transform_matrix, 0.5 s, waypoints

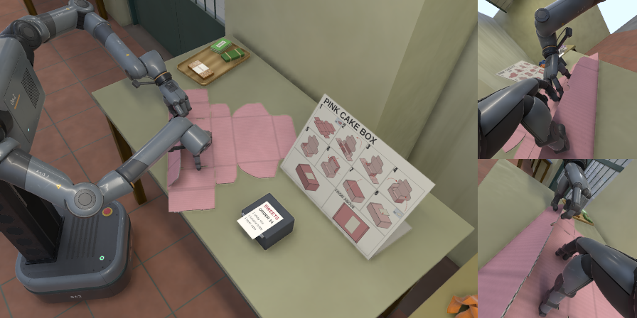R 613 -31 15, 3 3 -100, 10 99 3, 96, tips 16 -11 122, 29 101 125, 6 103 123, -18 103 121. L 553 107 59, 19 -25 -95, -56 77 -31, 31, tips 17 -14 108, 27 -79 110, 6 -44 75, -13 -40 66. Base. Camera 655 -960 1107, 7 63 -77, 99 -10 0
right matrix: -0.995 0.100 0.028 0.613 0.101 0.995 0.028 -0.031 -0.025 0.030 -0.999 0.015; gripper: 0.096; thumb: 0.016 -0.011 0.122; index: 0.029 0.101 0.125; middle: 0.006 0.103 0.123; ring: -0.018 0.103 0.121
left matrix: -0.805 -0.563 0.187 0.553 -0.593 0.767 -0.247 0.107 -0.005 -0.309 -0.951 0.059; gripper: 0.031; thumb: 0.017 -0.014 0.108; index: 0.027 -0.079 0.110; middle: 0.006 -0.044 0.075; ring: -0.013 -0.040 0.066
base: 0.000 0.000 0.000

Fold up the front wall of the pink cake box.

right matrix: -0.996 0.094 -0.003 0.609 0.094 0.996 -0.003 -0.034 0.003 -0.003 -1.000 -0.010; gripper: 0.094; thumb: 0.017 -0.007 0.123; index: 0.028 0.102 0.125; middle: 0.006 0.102 0.125
left matrix: -0.765 -0.623 0.161 0.573 -0.644 0.743 -0.182 0.110 -0.006 -0.243 -0.970 0.043; gripper: 0.030; thumb: 0.014 -0.014 0.108; index: 0.027 -0.079 0.111
